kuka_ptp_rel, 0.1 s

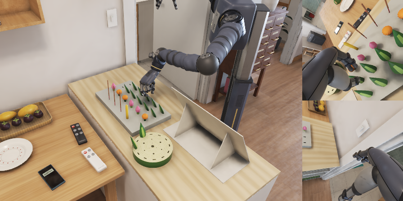R joints 145 56 -112 136 92 -78 78, 402 -181 455, 0 0 -100, 100 0 0, 96, tips 15 -12 123, 21 106 124, 4 106 125, -13 107 122, -28 104 102. L joints 69 64 -90 115 41 -84 87, 479 344 152, -18 9 -98, -85 -52 11, 20, tips 15 -29 125, 24 -65 126, 6 -64 125, -10 -40 66, -22 -39 59. Torso joints 822. Base. Camera 412 1485 959, 4 -80 -60, -100 -6 2

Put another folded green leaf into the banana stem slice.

R: PTP_REL {A1 0.06, A2 -0.10, A3 0.06, A4 0.06, A5 0.07, A6 -0.04, A7 0.13}
L: PTP_REL {A1 -1.36, A2 -0.77, A3 -0.30, A4 0.12, A5 -1.23, A6 -0.17, A7 2.55}
L: GRIP(20.7)
